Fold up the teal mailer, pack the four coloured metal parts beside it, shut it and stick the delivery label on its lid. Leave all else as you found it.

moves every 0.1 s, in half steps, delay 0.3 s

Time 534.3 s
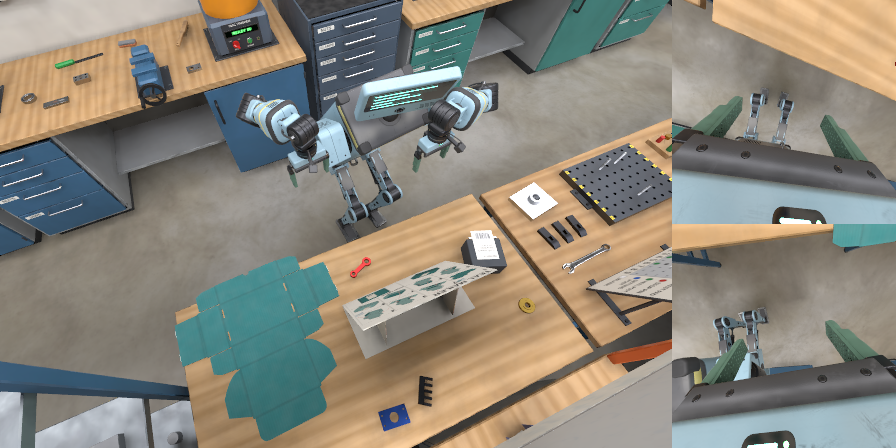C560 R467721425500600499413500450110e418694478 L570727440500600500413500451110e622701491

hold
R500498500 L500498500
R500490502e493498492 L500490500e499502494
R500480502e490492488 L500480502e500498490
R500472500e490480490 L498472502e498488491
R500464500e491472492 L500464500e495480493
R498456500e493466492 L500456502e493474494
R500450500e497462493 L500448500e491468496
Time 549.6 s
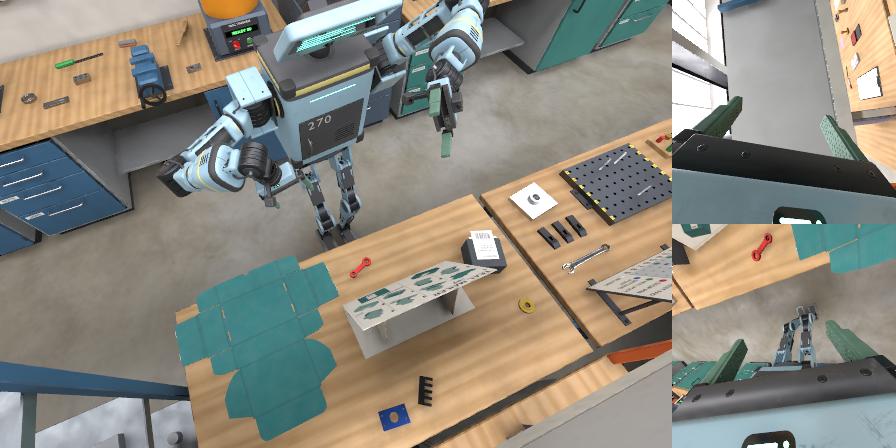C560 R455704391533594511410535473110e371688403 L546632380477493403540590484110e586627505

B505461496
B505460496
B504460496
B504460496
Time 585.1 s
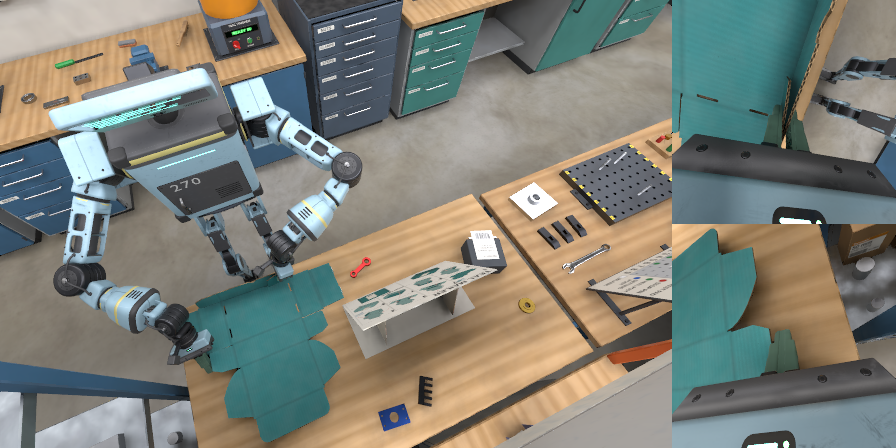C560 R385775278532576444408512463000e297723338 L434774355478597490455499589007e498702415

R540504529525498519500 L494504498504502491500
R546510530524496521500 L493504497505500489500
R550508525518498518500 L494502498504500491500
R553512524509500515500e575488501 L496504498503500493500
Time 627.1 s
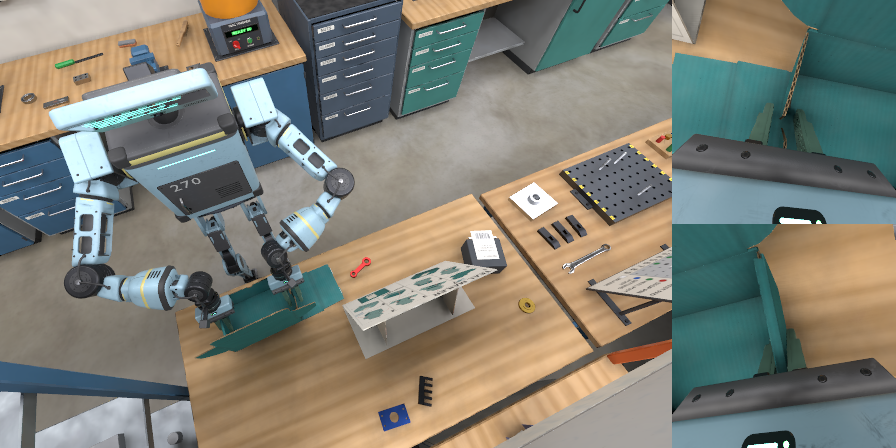C560 R393780308519588457408500460009e307721336 L449780333522585453407503462029e491718413

R498540504502500501505
hold
hold
hold
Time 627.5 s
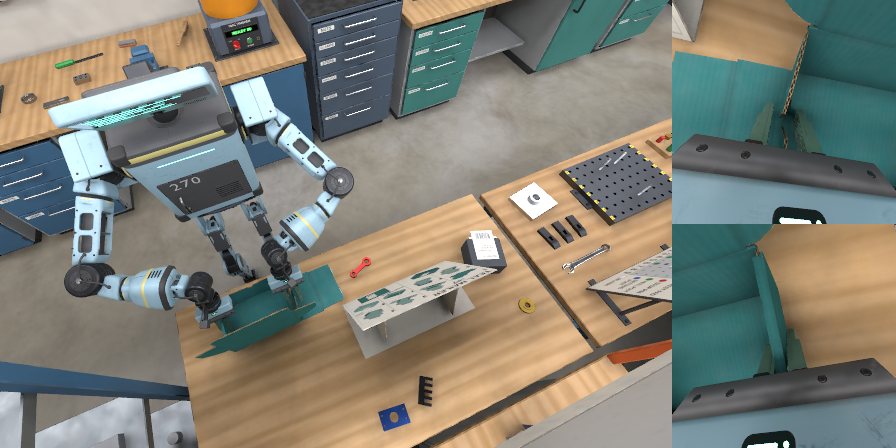C560 R393781308518588457408499460009e307720336 L449781334521586453407503462029e490718414

hold
hold
R496532498
hold
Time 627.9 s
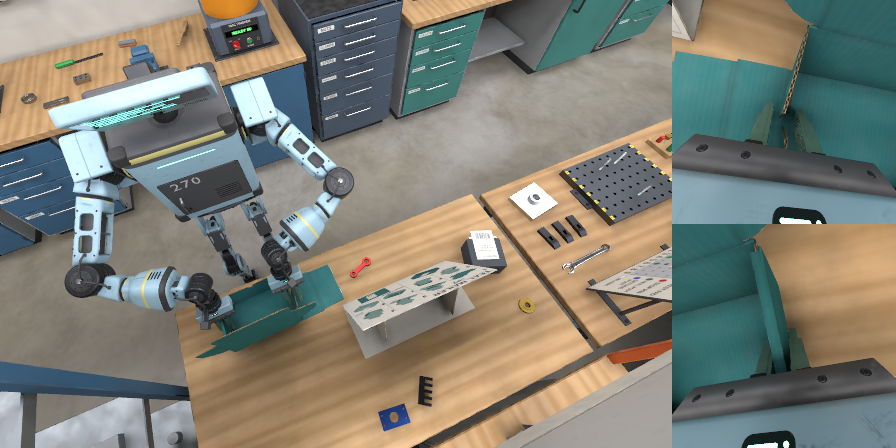C560 R393782309519590460408501460014e308721336 L449781334521586453407503462029e491718413

hold
hold
hold
L500502494
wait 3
R494532498492502503492
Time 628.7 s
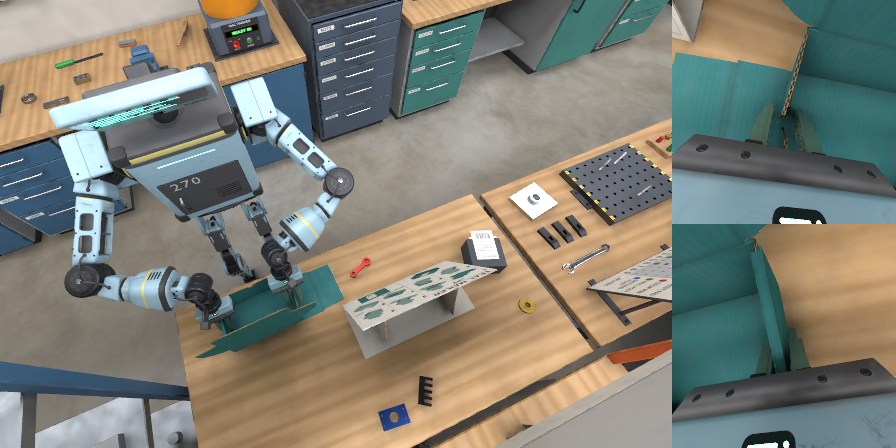C560 R393782309519590460408501460014e307721336 L449781333522586453407503462029e490718413

R494532498491502507500
R494532498488500508500
R494532498487500510500
R494532498
hold
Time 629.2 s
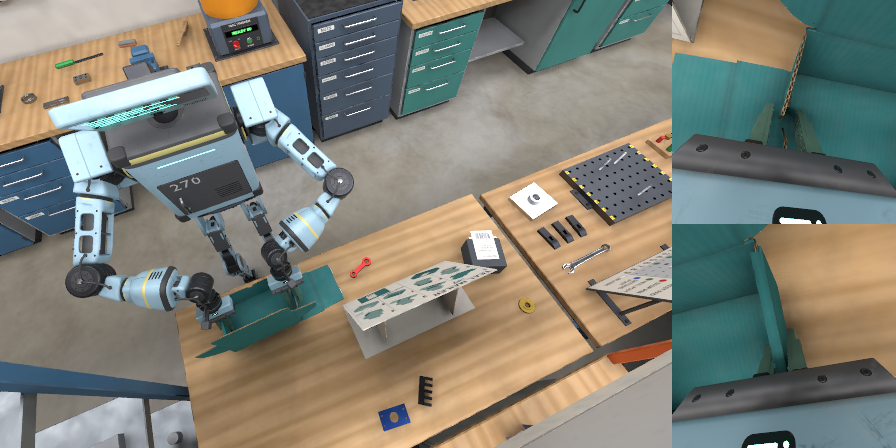C560 R393782309516590459408498460009e308721336 L449781333522586453407503462029e490718413

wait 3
R496536498491504505500
R496540498492504503504
R496544498493502501500 L503502497
R498546499494502500500
L502502496
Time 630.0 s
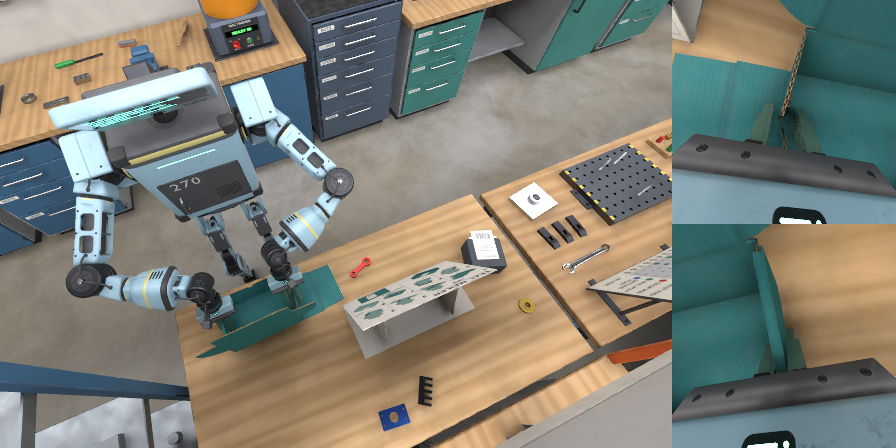C560 R393782309516590458409497459009e309721336 L449781333522586453407503462029e490718413

R496546498
hold
hold
hold
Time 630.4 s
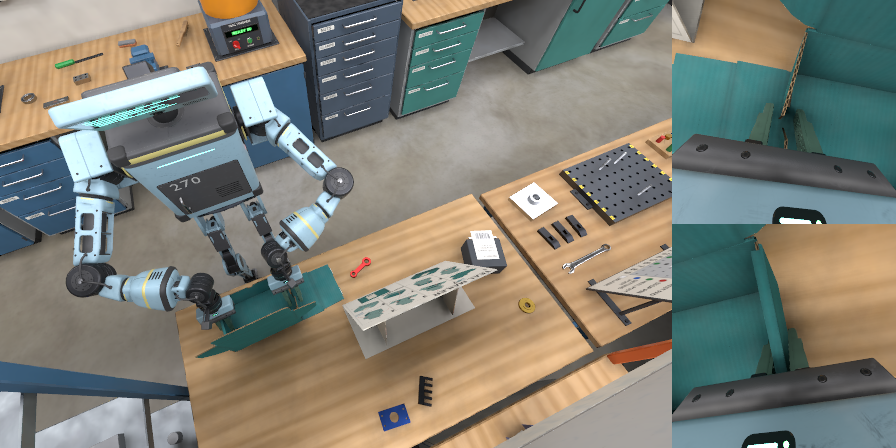C560 R393782309517590460409499459013e308721336 L449781333522586453407503462029e490718413

hold
R497526497490502498500
R497506497
R499488497491502496500
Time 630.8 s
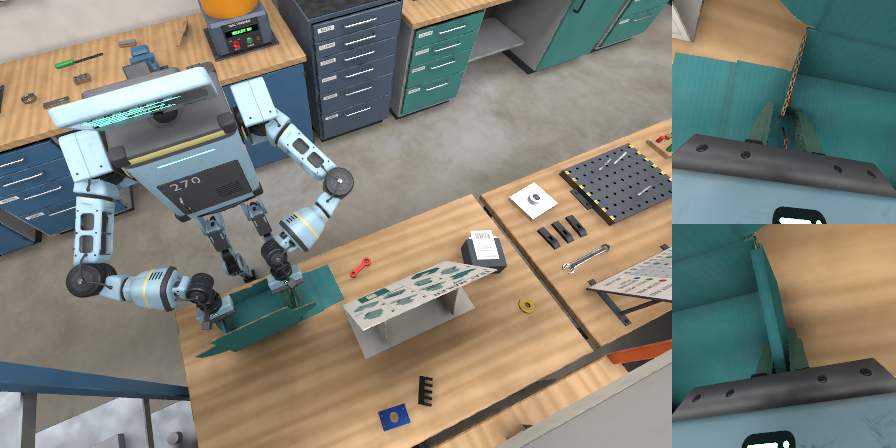C560 R393782309517590460409499459013e309721336 L449781333522586453407503462029e490718413

R499474497493502495500e491488496
R500478500495502496500e493486497
R500494500
R500504500
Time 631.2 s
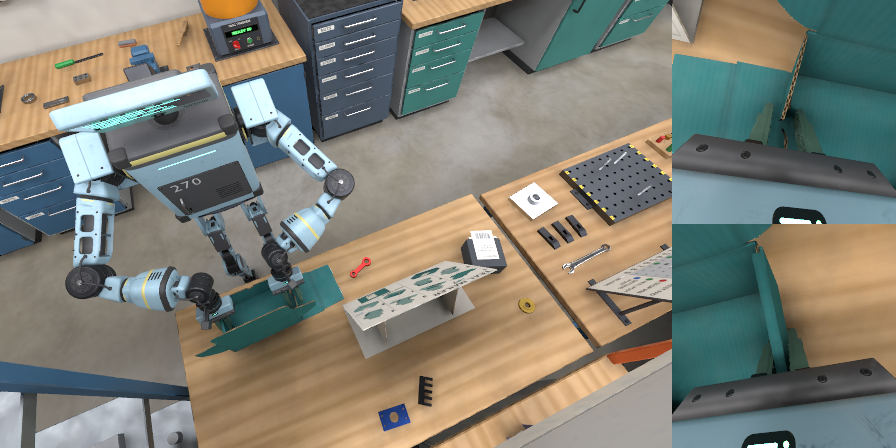C560 R393781309517590459409499460013e307721336 L449781333522586453407503462029e491718413

hold
hold
R499504502500500500487
hold
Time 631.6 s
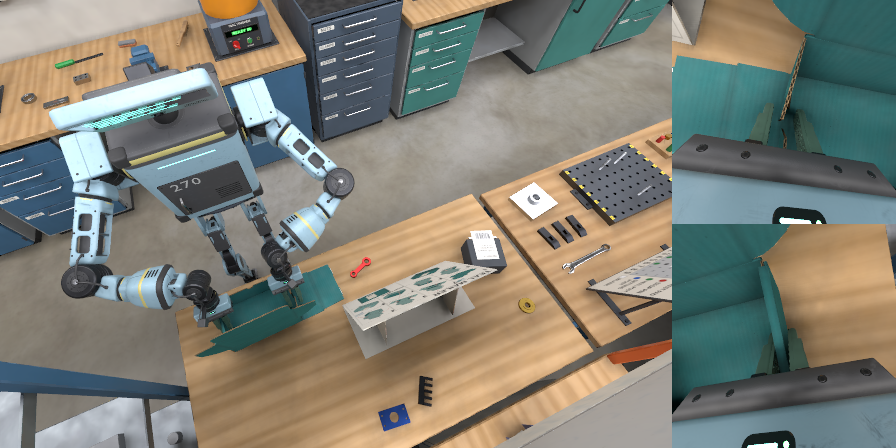C560 R393777308519588457408500460013e307719335 L449780333522585453407503462029e491718413

hold
hold
hold
hold
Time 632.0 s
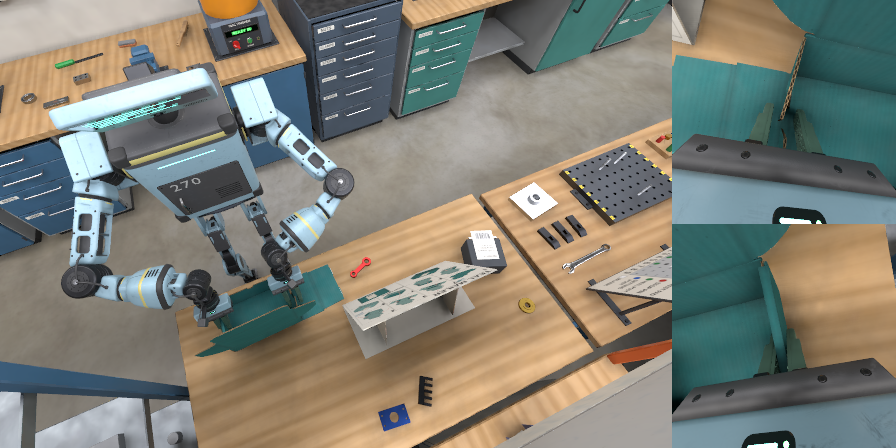C560 R393777309519588457408500460009e307719335 L449780333522585453407503462029e491718413

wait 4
R500508500 L498504504
hold
hold
hold
L498480504
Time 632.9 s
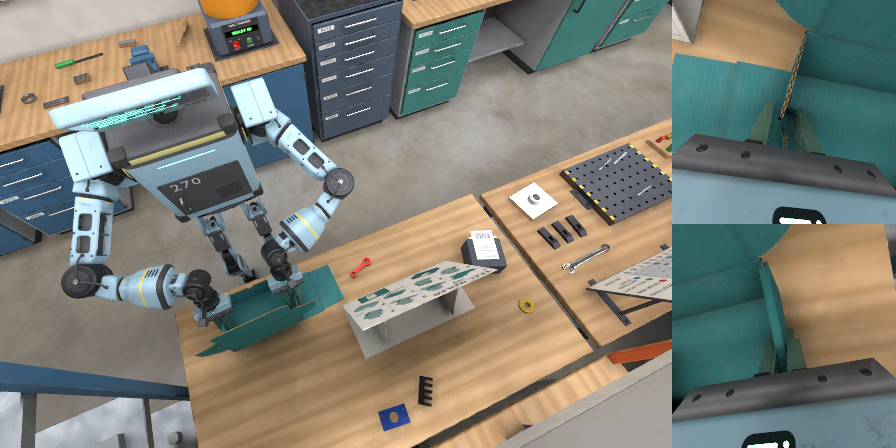C560 R393777309518588457408500460009e307719335 L449781333522586453407503462029e490718413

L496456509
L495446511
L496450509
L494448508
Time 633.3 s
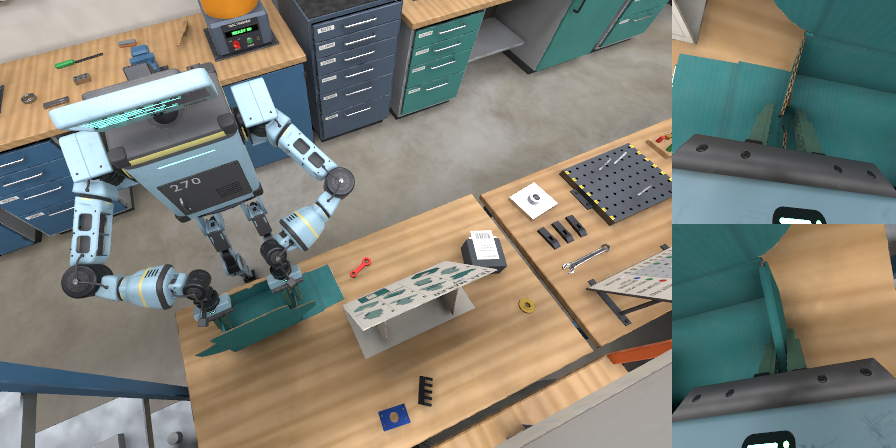C560 R393777309518588457408500460009e307719335 L449777334521586453407503462029e491718414

L498452514500500500512e514474503
R498508499502500496500 L516462545498498504500e533476535
R498508499503500493500 L533478578495498507519e549486574
R498508499503500493500 L540486592493498508500e553488597
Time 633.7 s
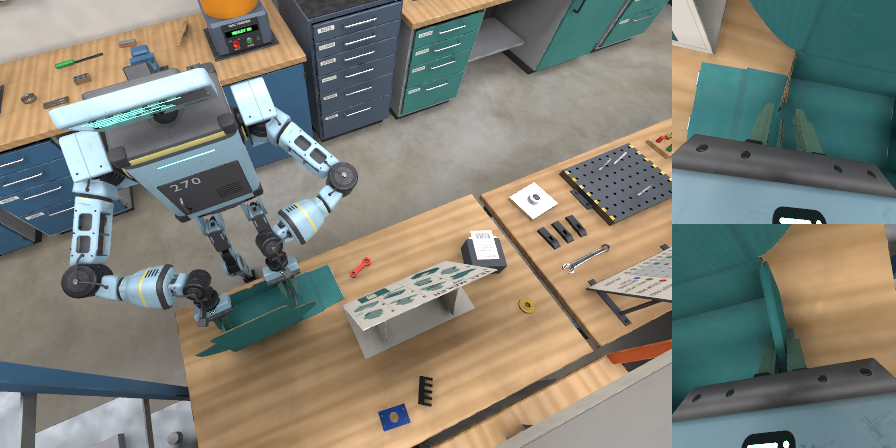C560 R393777309518588457408500460009e307719335 L448766337521586453407503463029e493713414

R498506499503500493500 L542490593493498508508
R498506499503500493500 L543500589493498508500
R498506499504500491500 L544512583491498505506
R498506499504500491500 L546528577488498504500
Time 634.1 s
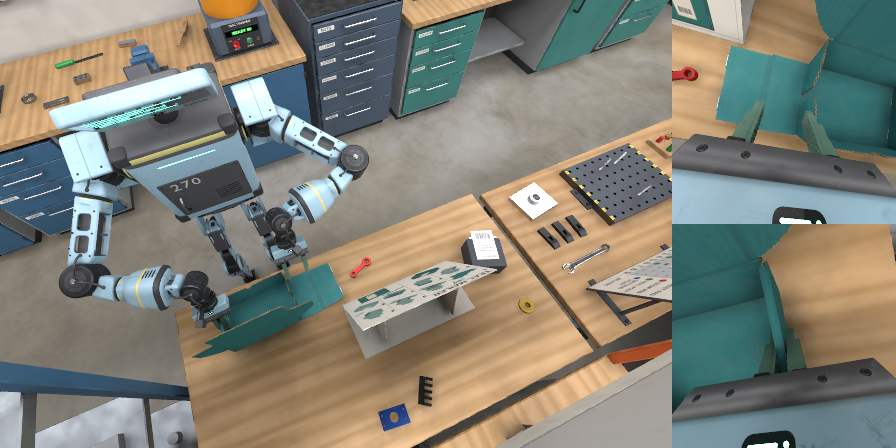C560 R392777308522588458408504460009e305719335 L455760354518584449408497461061e503709428

R498506499504500491500 L546542567486498503500
R498506499503500493500 L542554550481500499500
R498506499502500494500 L534558527476504496500
L526554500472506495500
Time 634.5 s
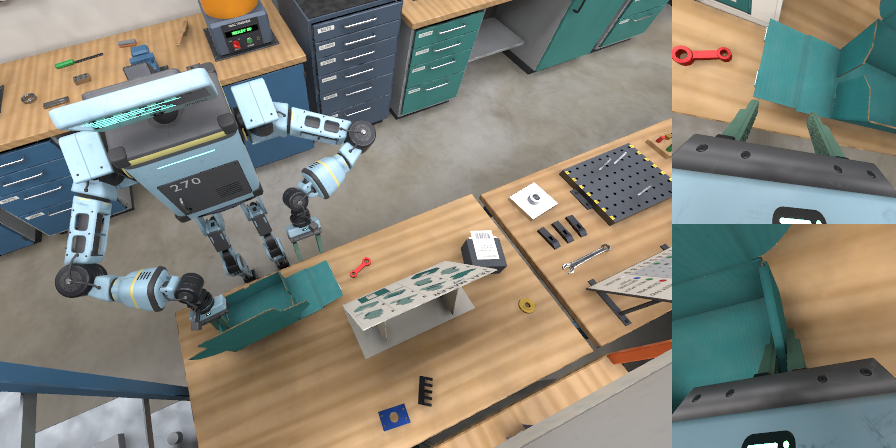C560 R392777308528588461409511460009e301720336 L465765372516580443409490460068e510706454

L521546481474508496500
L518534466
L521524459494502498500e499514471
L521514455498500499500
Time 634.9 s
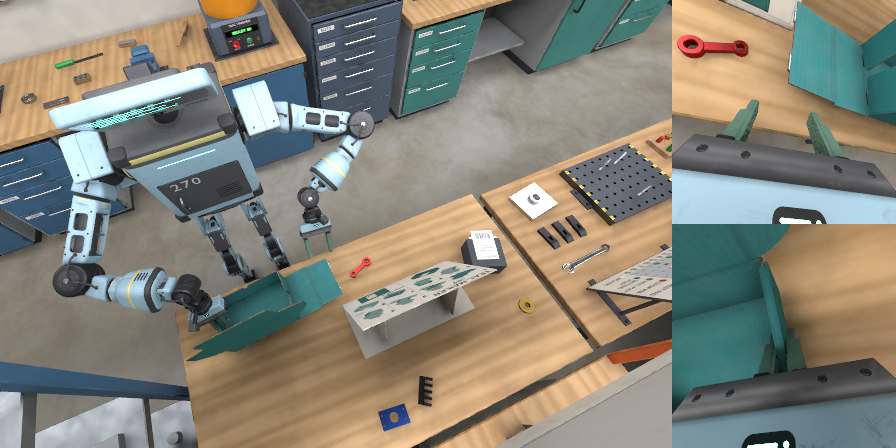C560 R392777308531587462409515460009e299720336 L472776375516568428407485465068e509707468

R500506500 L520508456501498498500
R502508501496500509500 L514500471504496491500
R504510502493500517500 L507494492504492484500
R506512502492500520500 L504490500506490481500
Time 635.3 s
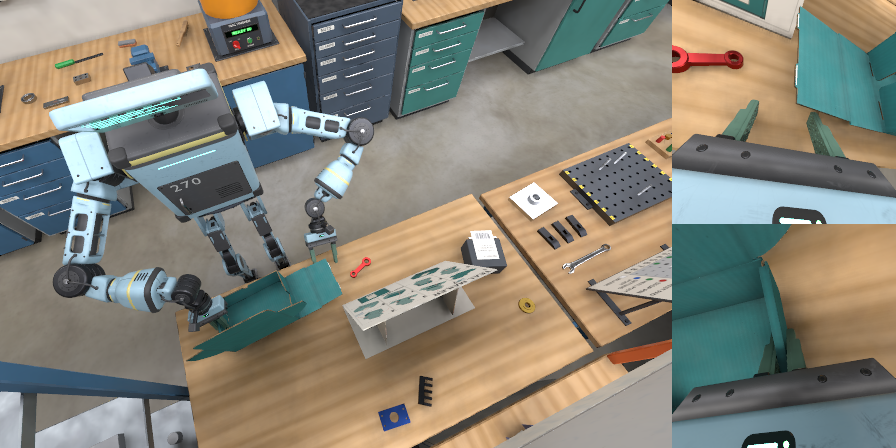C560 R392777308531587462409515460009e299720336 L476781366515564425407484468068e509710464

R506512502492500520500 L503488499508490481500
R503512503495500513500 L494470493506494490500
R499512502498498506500 L485452489505498498500
L479444487504500502500
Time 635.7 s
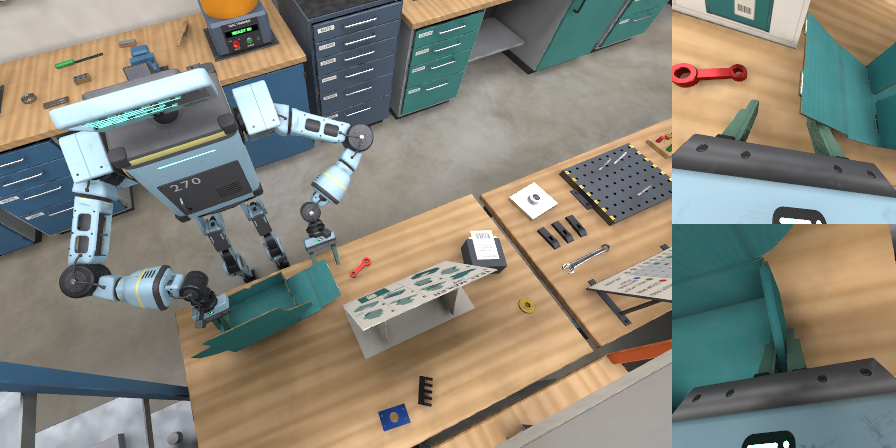C560 R393777308520588457408502461009e305720335 L478780364527565429408497462068e508713459

L478444485503500503500e503480477
L472450480506498502500
L463458474507500503500
L459464474508500506500
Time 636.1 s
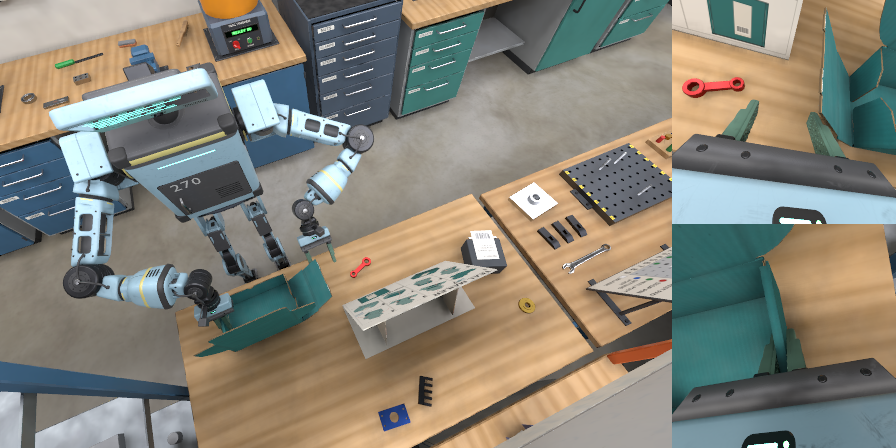C560 R393777309517588456408499461009e307720335 L474770363530567431408500461068e508711456

L458462472508500506500
L455472468509500504500
L451482467509498504500
L450486464509498504500e477504430
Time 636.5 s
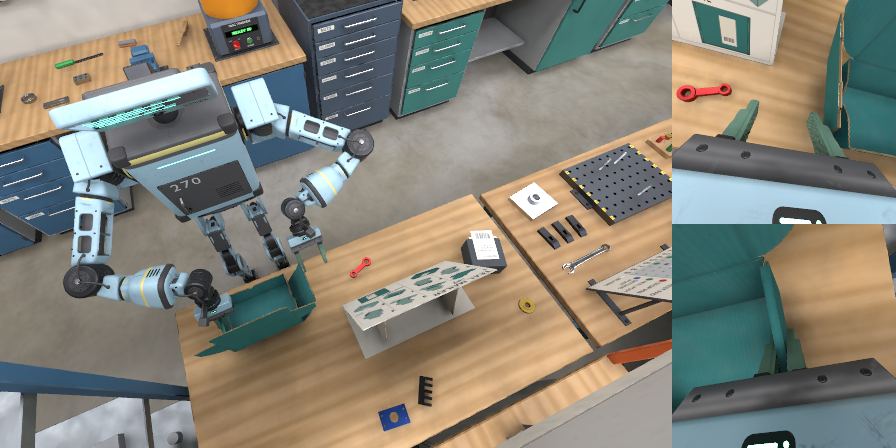C560 R393777309517588456408498461009e308720335 L467760358528571435408500461068e508710447

L452488463511500505500e474498431
L454496459513500501503e469500427
L459506457515500495500
L467512454518500492500
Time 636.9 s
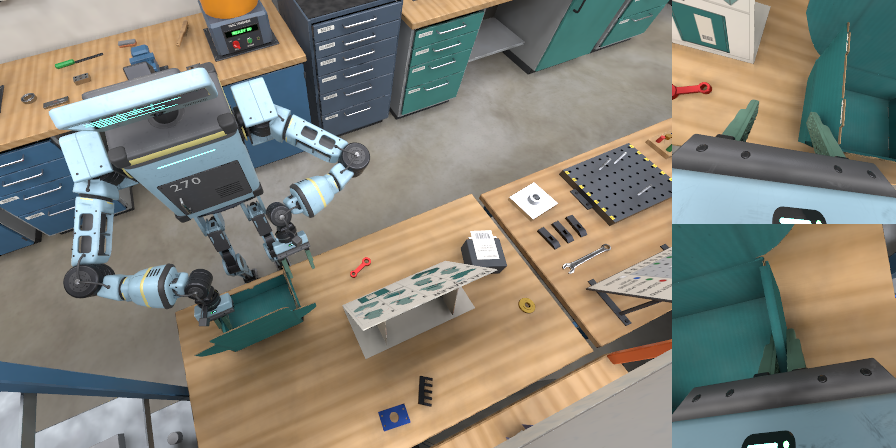C560 R393777309517588456408498461009e308719335 L456756351526576441408500460068e504711432

L472520452518498492500
L482534454517498490500
L493542458517498485500
L506548466516498483500
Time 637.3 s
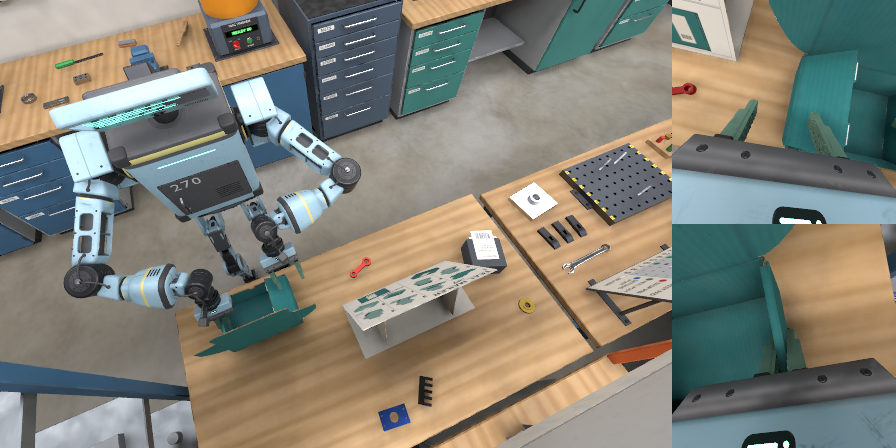C560 R393777309516588456408498462009e308720335 L448757342529582451408509461071e496711416

L517552475512498481500
L531554489509498482500
L537550500508500481500e491508496
L527530502
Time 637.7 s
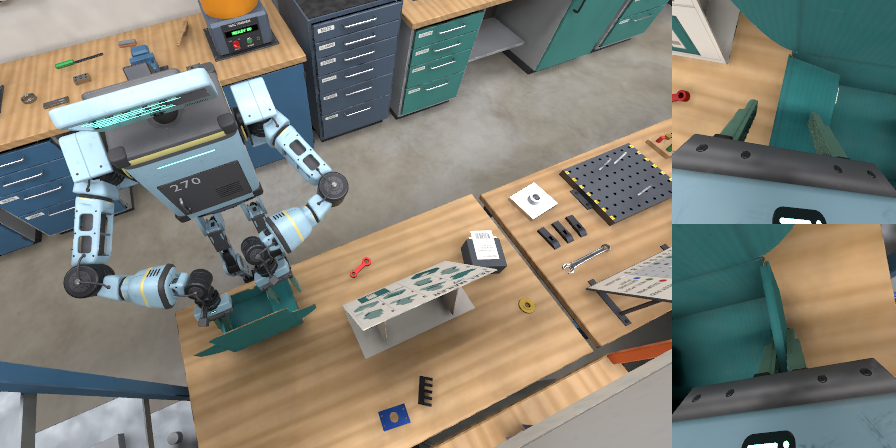C560 R393777308516588456408498462009e308720335 L446766334538584462411523462071e486713405

hold
hold
hold
L501510498497498512488
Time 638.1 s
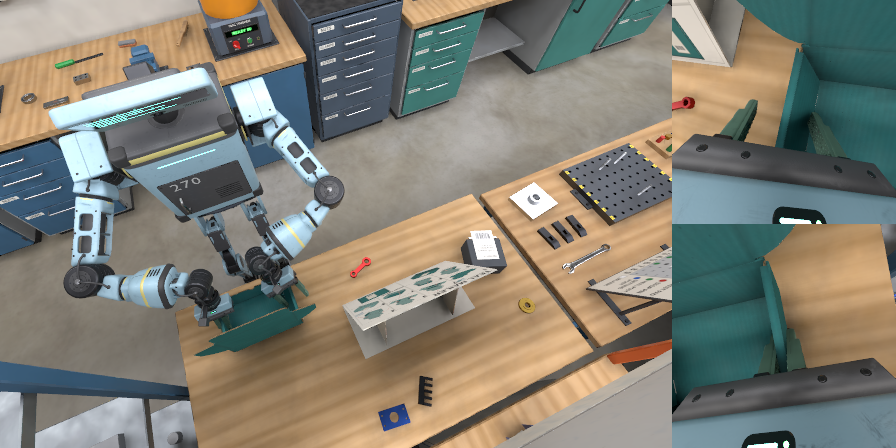C560 R393777308516588456408498462009e308719335 L451774333546582465413533463071e483715403

L499518497493498523478
L501518498491498527500
L504518500491498527488
L503522499491498527500
L506522500493498523484
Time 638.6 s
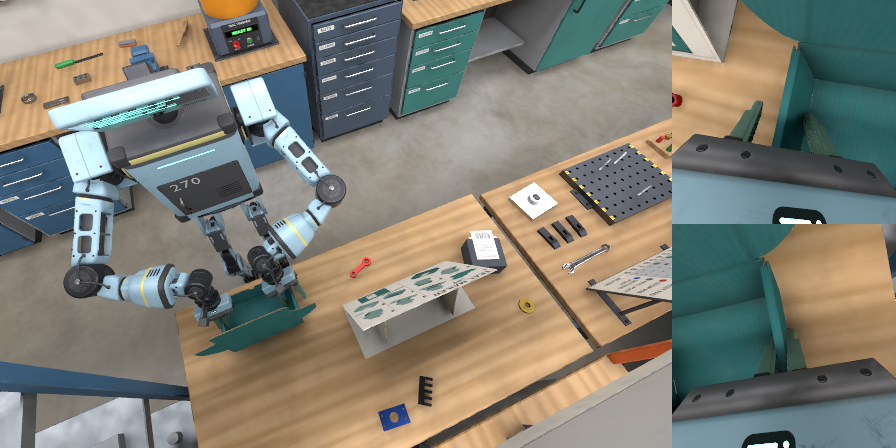C560 R393777309517588456408499461009e308720335 L450776333538585463411524462051e485716406

L506516500497498514500
R494512498 L516512504501498503482
L516508504503498497500
L514506503
